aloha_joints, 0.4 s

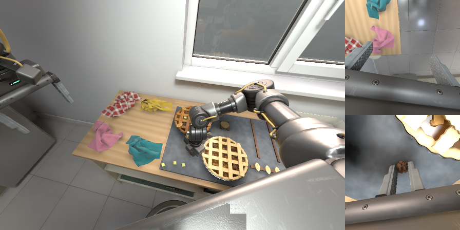R joints 71 31 -110 110 -66 -25 57, 394 -213 32, 0 0 -100, -94 -34 0, 23. L joints 142 32 -119 119 -71 38 -143, 438 239 469, 1 0 -100, -70 71 0, 110. Torso joints 821. Base. Head -16 50. Camera 124 -21 733, 62 -18 -77, -28 -96 0
[2.474, 0.565, -2.069, 2.079, -1.239, 0.656, -2.497, 1.00, 1.243, 0.545, -1.926, 1.924, -1.158, -0.441, 0.986, 0.21, 0.821, 0.000, 0.000, 0.000, -0.279, 0.873]

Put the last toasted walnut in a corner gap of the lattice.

[2.475, 0.565, -2.069, 2.078, -1.240, 0.658, -2.498, 1.00, 1.326, 0.550, -1.933, 2.014, -1.203, -0.396, 1.079, 0.20, 0.820, 0.000, 0.000, 0.000, -0.281, 0.871]
